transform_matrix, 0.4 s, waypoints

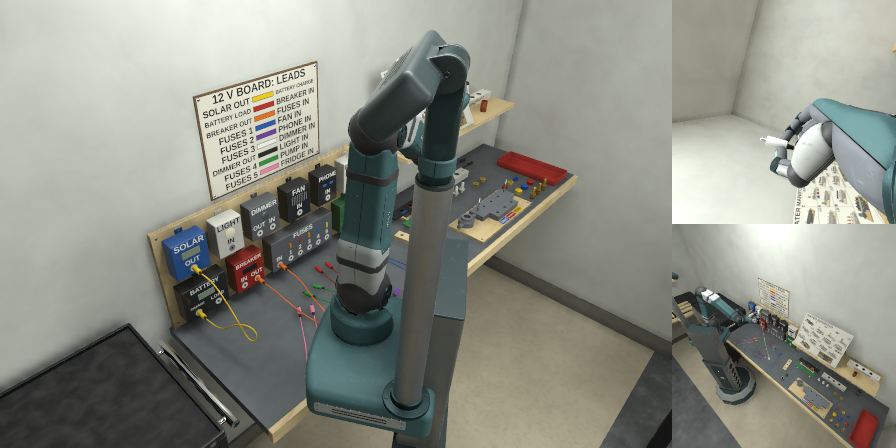R -42 -534 1544, 40 -75 52, -89 -46 1, 2, tips 17 34 107, 19 57 107, 7 45 62. Base. Camera -70 752 1951, 20 -80 -57, -97 -24 0
matrix: -0.238 -0.885 0.400 -0.042 0.467 -0.465 -0.752 -0.534 0.852 0.008 0.524 1.544; gripper: 0.002; thumb: 0.017 0.034 0.107; index: 0.019 0.057 0.107; middle: 0.007 0.045 0.062
base: 0.000 0.000 0.000

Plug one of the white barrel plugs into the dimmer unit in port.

matrix: -0.212 -0.908 0.360 -0.064 0.479 -0.418 -0.772 -0.506 0.852 0.009 0.524 1.544; gripper: 0.000; thumb: 0.018 0.041 0.103; index: 0.019 0.051 0.104
